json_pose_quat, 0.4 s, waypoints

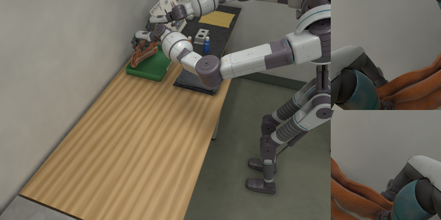R 968 -242 172, 37 1 -93, 93 4 37, 2, tips 24 41 154, 33 64 155, 6 64 155. L 979 -50 174, 36 -7 -93, -92 16 -37, 5, tips 22 -42 153, 30 -67 155, 6 -68 155. Base. Camera 360 1376 1136, 21 -68 -70, -96 -30 0
{"right": {"position": [0.968, -0.242, 0.172], "rotation": [0.130, 0.679, 0.710, 0.134], "gripper": 0.002, "thumb": [0.024, 0.041, 0.154], "index": [0.033, 0.064, 0.155], "middle": [0.006, 0.064, 0.155]}, "left": {"position": [0.979, -0.050, 0.174], "rotation": [0.117, -0.631, 0.753, -0.146], "gripper": 0.005, "thumb": [0.022, -0.042, 0.153], "index": [0.030, -0.067, 0.155], "middle": [0.006, -0.068, 0.155]}, "base": [0.000, 0.000, 0.000]}

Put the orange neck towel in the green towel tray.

{"right": {"position": [0.985, -0.244, 0.139], "rotation": [0.134, 0.678, 0.709, 0.137], "gripper": 0.000, "thumb": [0.024, 0.067, 0.145], "index": [0.029, 0.046, 0.147], "middle": [0.007, 0.054, 0.150]}, "left": {"position": [0.996, -0.051, 0.140], "rotation": [0.119, -0.630, 0.753, -0.149], "gripper": 0.000, "thumb": [0.024, -0.066, 0.145], "index": [0.029, -0.051, 0.148], "middle": [0.007, -0.060, 0.151]}}
